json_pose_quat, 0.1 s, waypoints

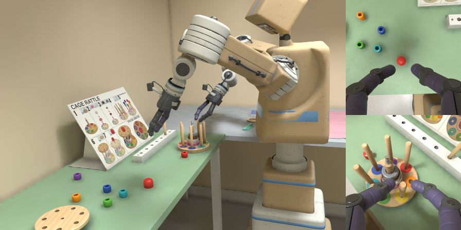R 399 -109 125, 51 50 -70, 71 -71 0, 22, tips 0 -20 146, 0 19 147. L 404 331 202, 50 0 -87, 0 -100 0, 22, tips 0 19 146, 0 -19 147. Base. Camera -51 1206 495, 39 -89 -24, -92 -39 -7
{"right": {"position": [0.399, -0.109, 0.125], "rotation": [0.146, -0.852, -0.353, -0.358], "gripper": 0.022, "thumb": [0.000, -0.020, 0.146], "index": [0.000, 0.019, 0.147]}, "left": {"position": [0.404, 0.331, 0.202], "rotation": [0.001, -0.966, 0.000, -0.259], "gripper": 0.022, "thumb": [0.000, 0.019, 0.146], "index": [0.000, -0.019, 0.147]}, "base": [0.000, 0.000, 0.000]}

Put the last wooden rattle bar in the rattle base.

{"right": {"position": [0.446, -0.113, 0.174], "rotation": [0.145, -0.853, -0.353, -0.357], "gripper": 0.025, "thumb": [0.000, -0.022, 0.146], "index": [0.000, 0.021, 0.147]}, "left": {"position": [0.403, 0.332, 0.202], "rotation": [0.000, -0.966, 0.000, -0.259], "gripper": 0.023, "index": [0.000, -0.020, 0.147]}, "base": [0.000, -0.001, 0.000]}
